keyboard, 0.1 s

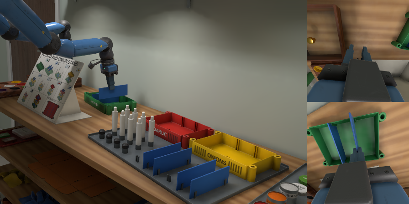R -194 413 1709, 14 98 11, 57 1 -82, 3. L -476 361 1996, 12 99 8, 56 0 -83, 28. Base. Camera 527, 2 27 96, 100 -6 0

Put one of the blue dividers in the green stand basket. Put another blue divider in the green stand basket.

R> f2 x3
